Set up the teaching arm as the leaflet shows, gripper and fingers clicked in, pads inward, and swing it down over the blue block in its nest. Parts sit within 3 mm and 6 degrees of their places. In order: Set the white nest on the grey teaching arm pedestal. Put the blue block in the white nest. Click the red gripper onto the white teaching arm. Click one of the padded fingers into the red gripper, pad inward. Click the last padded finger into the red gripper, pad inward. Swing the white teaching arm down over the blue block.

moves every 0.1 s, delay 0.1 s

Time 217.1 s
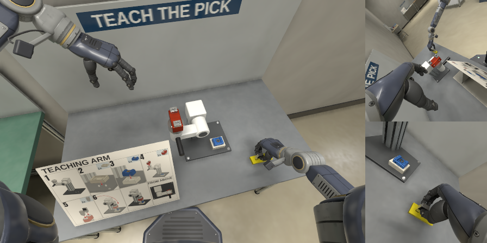C557 R583679325499600500476500597010t515534624i523558625m506558625r490541557l479541552e608599229 L446588341500600500400500500087t515504625i524403626m506402625r490460566l479461560e379556283 E500557

R484477502t501517494m500492497r499501499l500501499e506493504
R476472503500499500500e505495506
R469467505e501501507
R464464506r500501499l500500499e496509509
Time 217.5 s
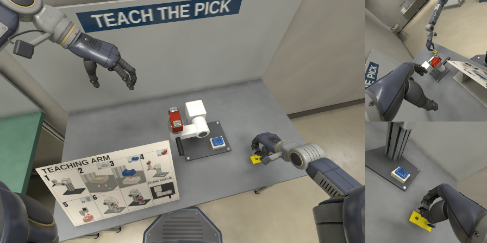C557 R575669326500600500476500597010t515534624i523558625m506558625r490542557l478542552e610596231 L446588341500600500400500500087t515504625i524403626m506402625r490460566l479461560e379556283 E500557

R462464506e494513513
R462464505e494513518
R463463506501500500500e495512523
R463463506
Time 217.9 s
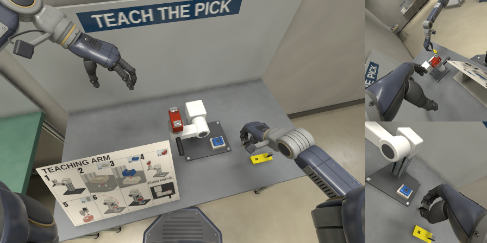C557 R556651329500600501476499597010t515534624i523558625m506558625r490542556l478542551e608602239 L446588341500600500400500500087t515504625i524403626m506402625r490460566l479461560e379556283 E500557

R463463506
R463463506500499501500
R464463506
R465462506
